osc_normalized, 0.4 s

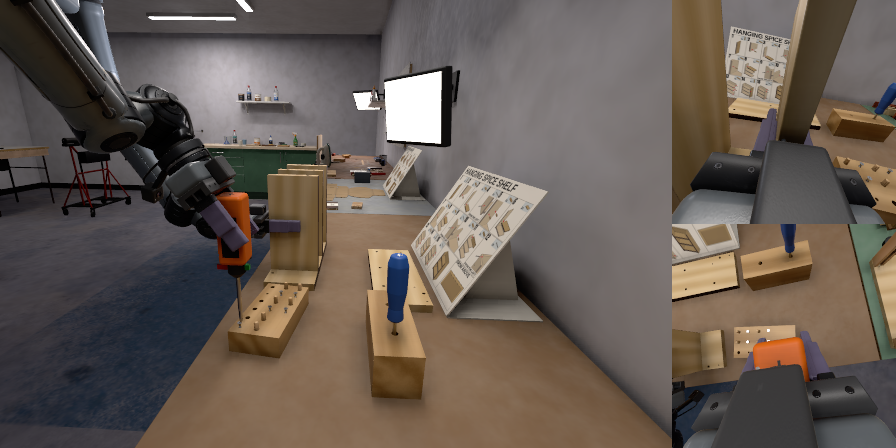R 348 -212 1065, 54 -21 -82, -36 -93 0, 46. L 485 47 997, 93 -37 1, -37 -93 0, 22. Base. Camera 333 -717 1227, 30 91 -28, 95 -31 2

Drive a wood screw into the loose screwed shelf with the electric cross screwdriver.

[-0.005, 0.004, -0.045, 0.000, 0.000, 0.000, 0.23, 0.000, 0.000, 0.000, 0.000, 0.000, 0.000, 1.00, 0.000, 0.000, 0.000]
